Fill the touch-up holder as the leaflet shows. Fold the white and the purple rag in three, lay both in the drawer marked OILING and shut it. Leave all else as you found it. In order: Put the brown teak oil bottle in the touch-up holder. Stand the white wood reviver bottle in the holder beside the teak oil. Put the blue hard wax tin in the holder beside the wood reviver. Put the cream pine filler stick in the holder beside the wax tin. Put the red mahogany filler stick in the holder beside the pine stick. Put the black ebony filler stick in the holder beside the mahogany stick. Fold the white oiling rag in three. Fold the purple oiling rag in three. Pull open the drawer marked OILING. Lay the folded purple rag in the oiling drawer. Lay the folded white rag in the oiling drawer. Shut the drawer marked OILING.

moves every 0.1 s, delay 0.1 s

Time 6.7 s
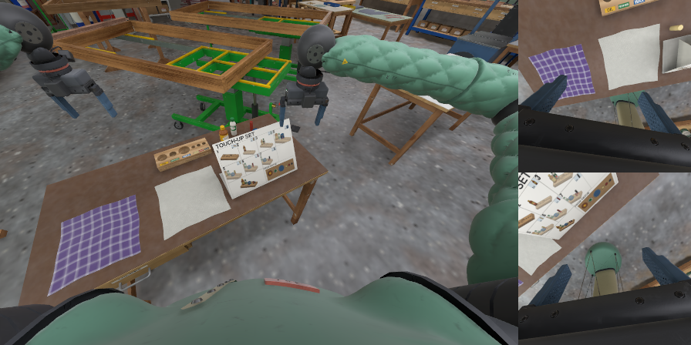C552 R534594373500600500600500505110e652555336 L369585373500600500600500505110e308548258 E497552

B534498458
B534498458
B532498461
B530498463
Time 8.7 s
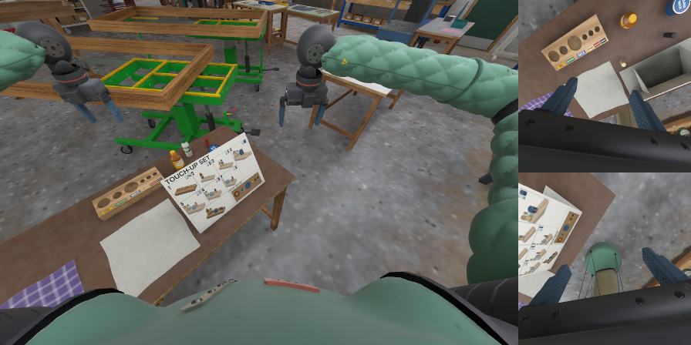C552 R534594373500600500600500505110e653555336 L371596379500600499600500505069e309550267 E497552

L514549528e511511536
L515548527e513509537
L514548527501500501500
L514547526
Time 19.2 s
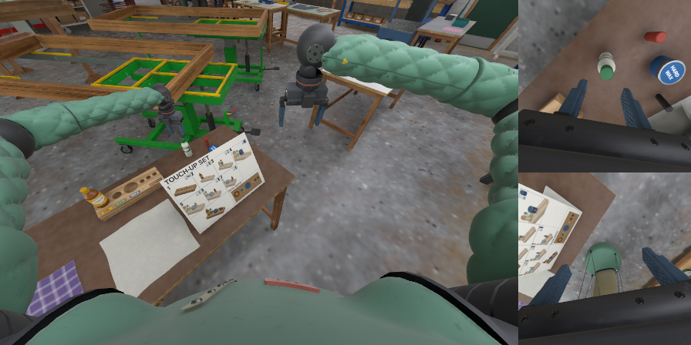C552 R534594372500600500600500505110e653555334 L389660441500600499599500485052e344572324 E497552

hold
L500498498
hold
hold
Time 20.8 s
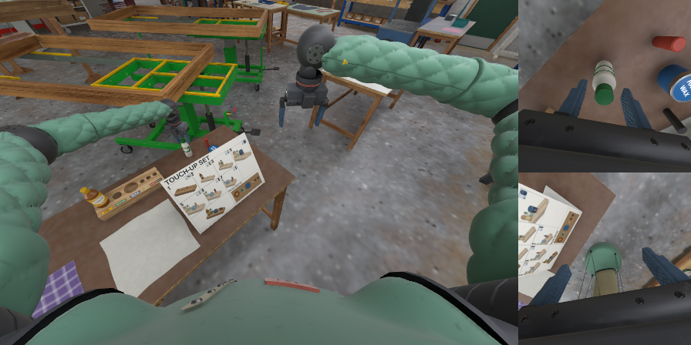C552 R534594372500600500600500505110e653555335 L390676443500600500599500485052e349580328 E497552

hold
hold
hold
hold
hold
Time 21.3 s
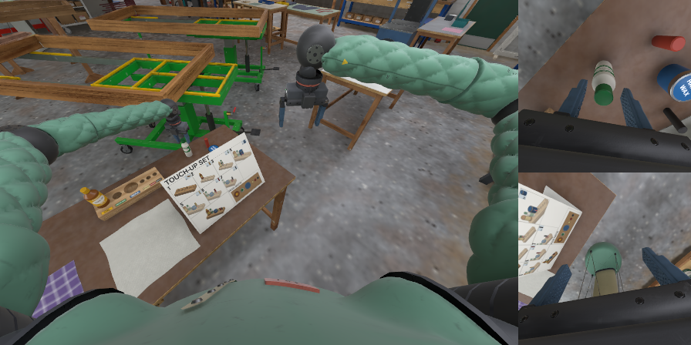C552 R534594372500600500600500505110e653555335 L390677443500600500599500484046e350580328 E497552

hold
L501496499
L501488499
L500477498500500501495
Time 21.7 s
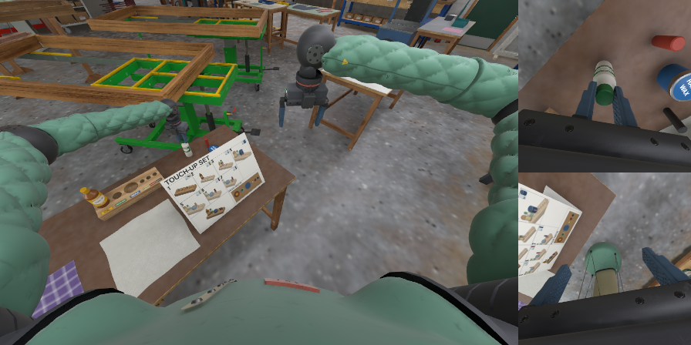C552 R534594372500600500600500505110e653555335 L390676443500600500599500484025e350580328 E497552

L497467494e499488502
L493461489e493483497
L483466479
L475473470
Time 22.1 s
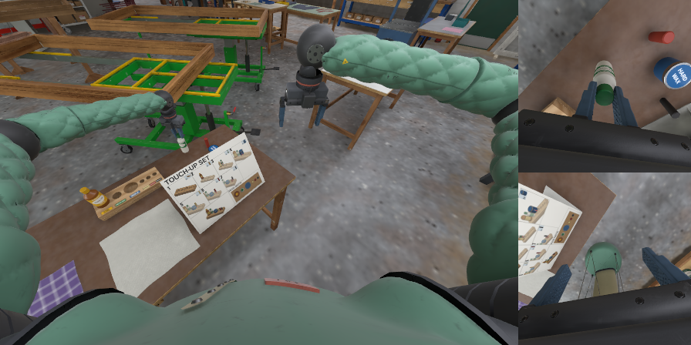C552 R534594372500600500600500505110e653555334 L388663440499600500599501484025e345573325 E497552

L468486461
L466494458
L465499458
L464498457e477496468
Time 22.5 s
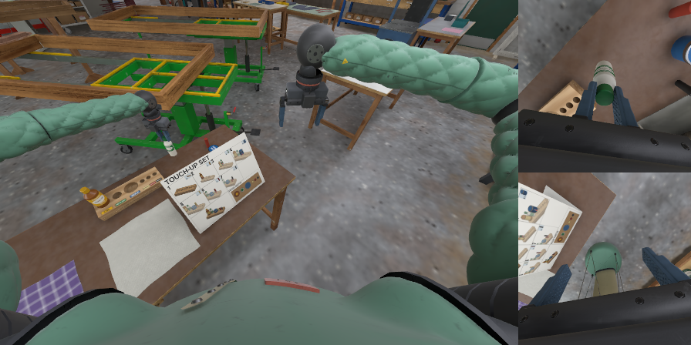C552 R534594372500600500600500505110e653555335 L375659425499600500599501484025e332570311 E497552

L466498458e479495468
L466498457e480496467
L466498458
L465498457
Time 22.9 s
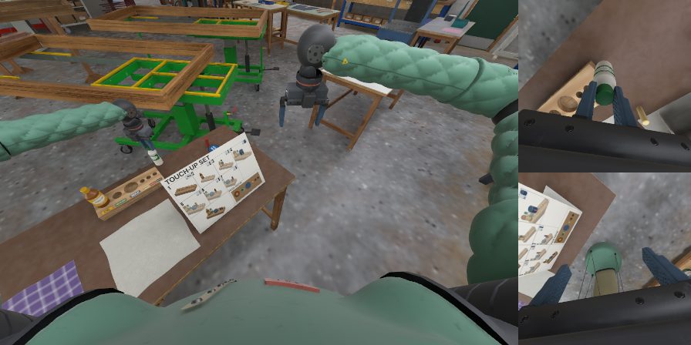C552 R534594373500600500600500505110e654555335 L362659410500600500599500484025e321567294 E497552

L466498457
L466498458
L465497458
L465497458
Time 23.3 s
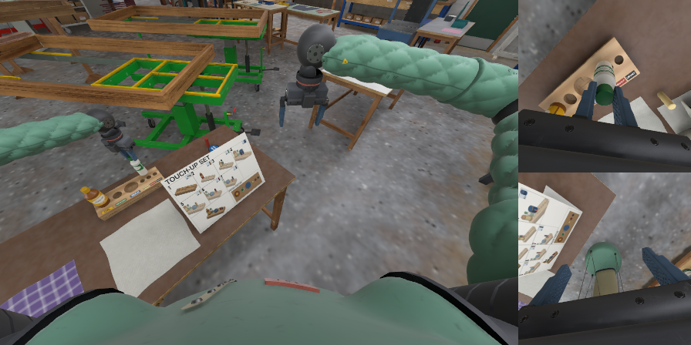C552 R534594373500600500600500505110e654555335 L345659391500600500599500484025e313565276 E497552

L467498458
L466498457
L465498457
L469499461
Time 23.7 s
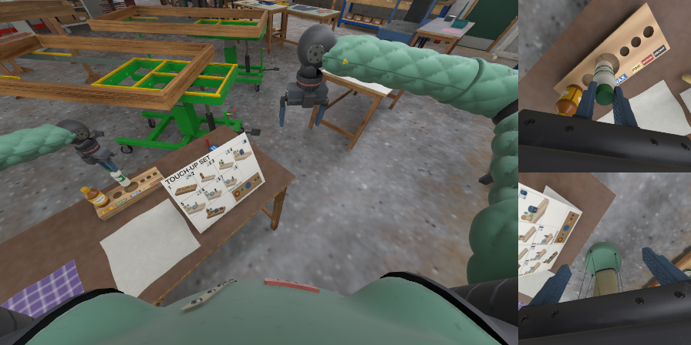C552 R534594373500600500600500505110e654555335 L331659374500600500599500484025e308562257 E497552

L477506471
L488511484
L496508494
hold
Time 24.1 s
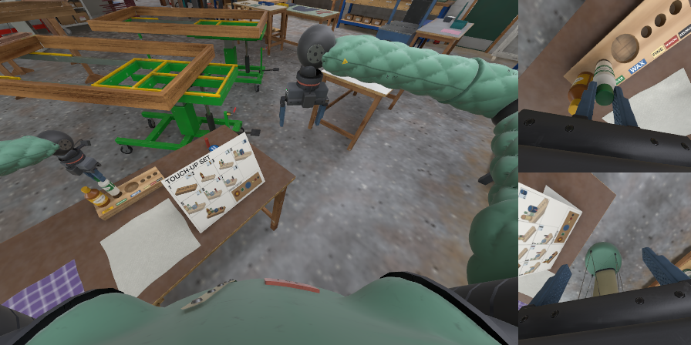C552 R534594374500600500600500505110e654555336 L322662364500600500599500484025e306561247 E497552

hold
hold
hold
hold
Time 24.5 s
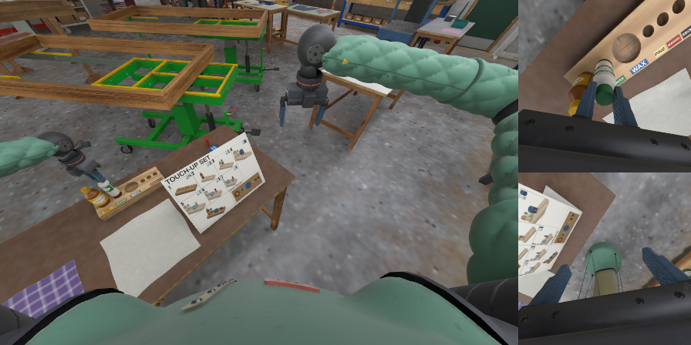C552 R534594373500600500600500505110e654555335 L322662364500600500599500484025e306561246 E497552

hold
L501498498
hold
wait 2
L502502499
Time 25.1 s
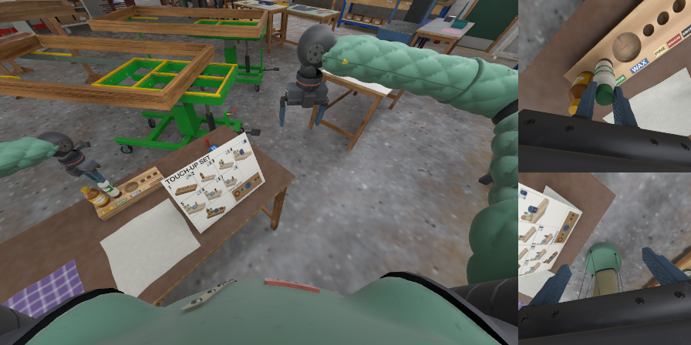C552 R534594373500600500600500505110e654555336 L322663364500600500599500484025e306561246 E497552

L502508499
L501512499
L500512499e502503515
L500513499
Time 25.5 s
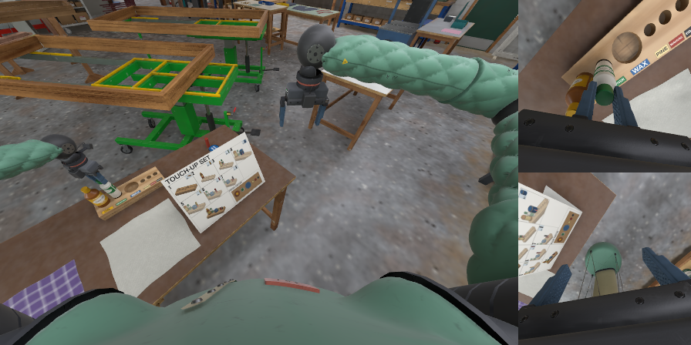C552 R534594373500600500600500505110e654555336 L322666364500600500599500484025e306562247 E497552

L501514500501500500500
L502510499
hold
hold
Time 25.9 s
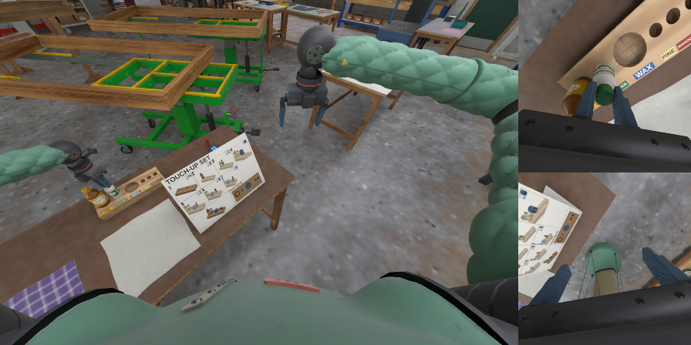C552 R534594373500600500600500505110e654555335 L322673364500600500599500484025e306562249 E497552

hold
L501498499500500500519
hold
hold
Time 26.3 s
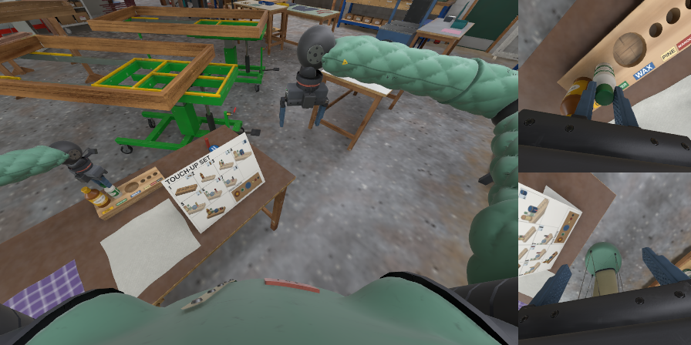C552 R534594373500600500600500505110e654555336 L322673364500600500599500484026e306563249 E497552

hold
L501492499
L501481499
L508474503500500500540
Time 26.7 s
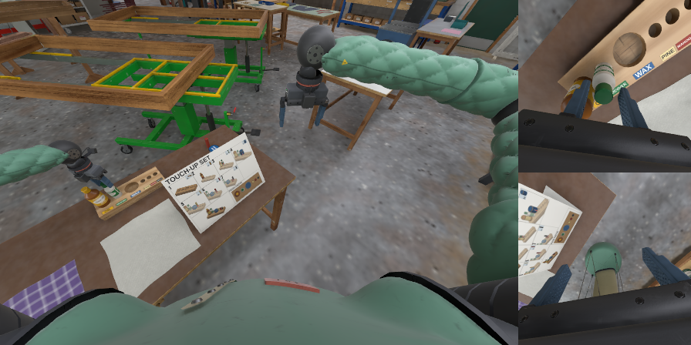C552 R534594373500600500600500505110e654555335 L322671364500600500599500484044e306562249 E497552

L520475511500500500540
L533481521500500500540
L543491528500500500540
L548497532500500500528e510509548
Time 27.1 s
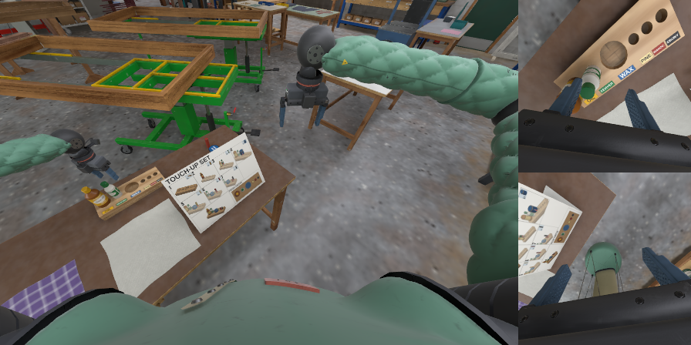C552 R534594374500600500600500505110e654555336 L331663370500600500599500484078e306562252 E497552

L550500533e512507551
L549499533
L549499531
L550499531
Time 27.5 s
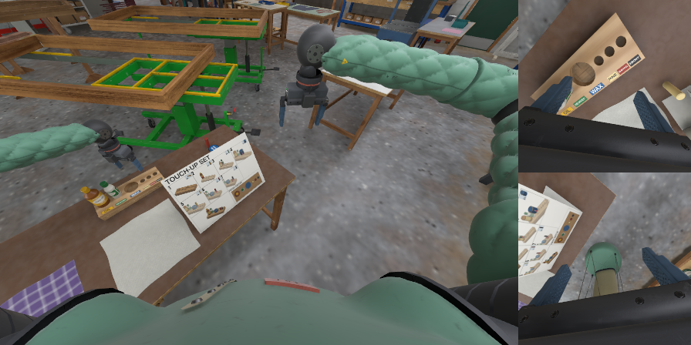C552 R534594373500600500600500505110e654555335 L351663383500600500599500484095e310564268 E497552

L549499531
L549500531
L549500532e525510551
L548500532e527507551
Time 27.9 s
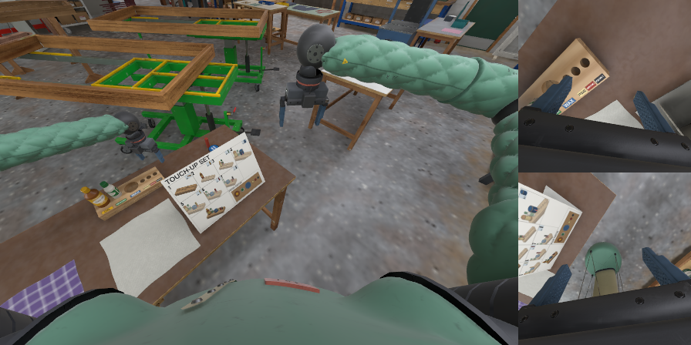C552 R534594373500600500600500505110e654555335 L371664397500600500599500484095e317568286 E497552

L550499533e530507552
L548500531
L549498531
L549499531
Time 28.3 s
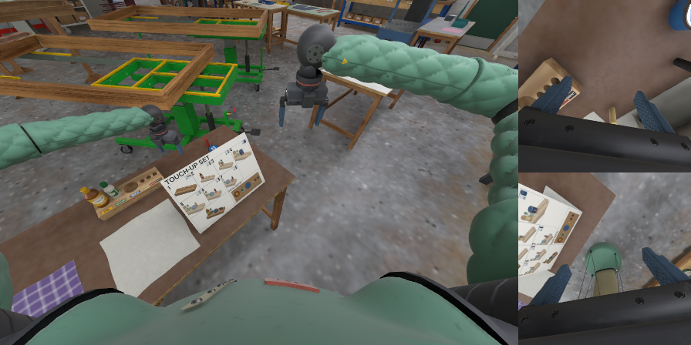C552 R534594373500600500600500505110e653555335 L388664409500600500599500484095e327570304 E497552

L549499532e539509547
L548499532e541507546
L550499533e544508545
L549501531e546511543
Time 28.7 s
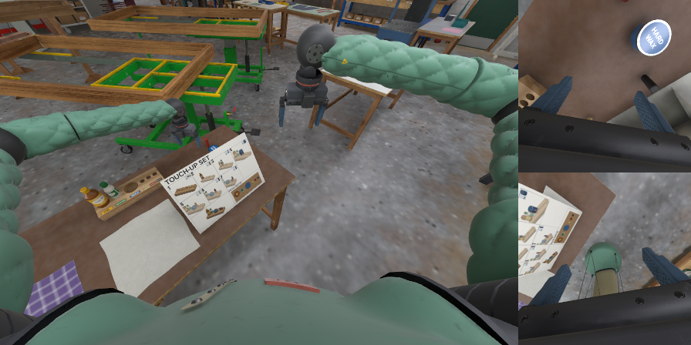C552 R534594373500600500600500505110e653555335 L411665424500600500599500484095e340573320 E497552

L547503530e548512541
L541511526e545515534
L530522519e540519527
L517528510
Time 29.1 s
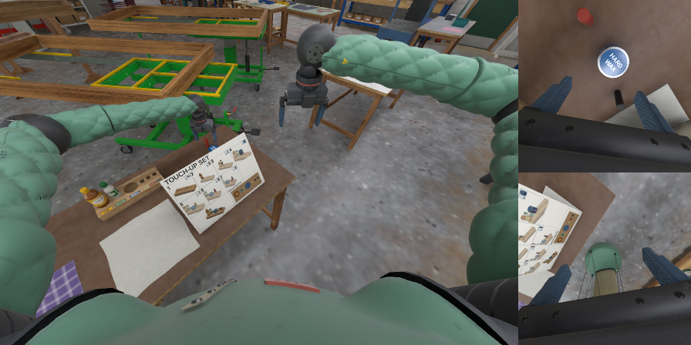C552 R534594372500600500600500505110e653555335 L427667435500600500599500484095e356576334 E497552

L507528504
L500520500
L499509499
hold
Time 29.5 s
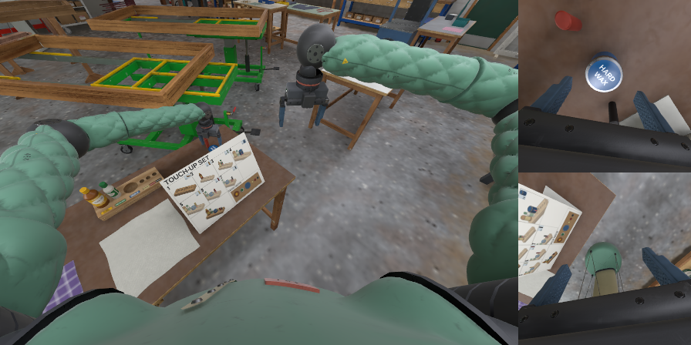C552 R534594372500600500600500505110e653555334 L432679438500600500599500484095e363583338 E497552

hold
hold
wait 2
L499499499
L498499499
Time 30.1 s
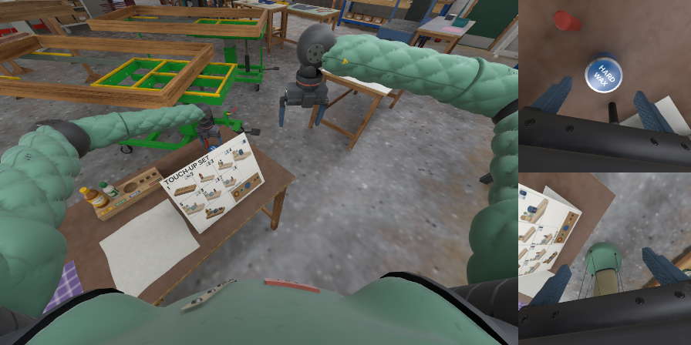C552 R534594372500600500600500505110e653555335 L432679438500600500599500484095e363583338 E497552

hold
hold
hold
L500507501
L500515504
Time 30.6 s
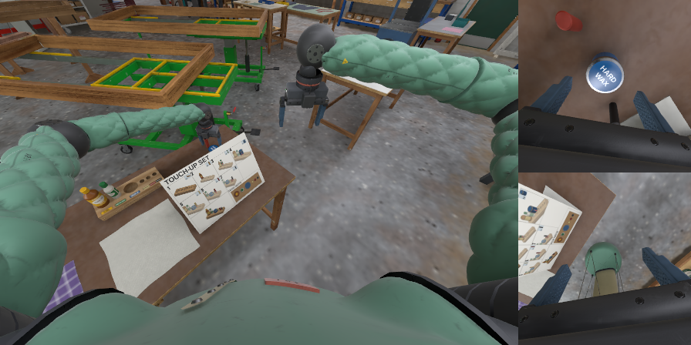C552 R534594372500600500600500505110e653555335 L431679438500600500599500484095e363583338 E497552

L500522504
L499523503e520515509
L499522500
L500518499
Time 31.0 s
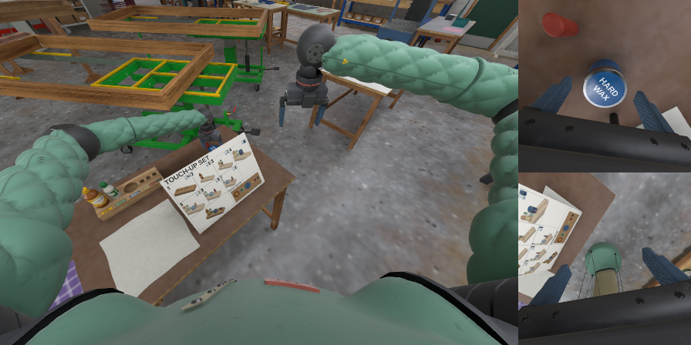C552 R534594372500600500600500505110e653555334 L431689440500600500599500484095e366587339 E497552

L499510499
L500502499
hold
L500499498500500500467
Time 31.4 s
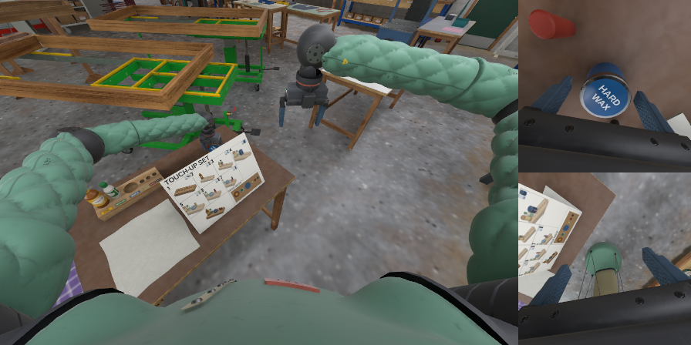C552 R534594372500600500600500505110e653555334 L431693440500600500599500484095e368590339 E497552

hold
hold
hold
hold
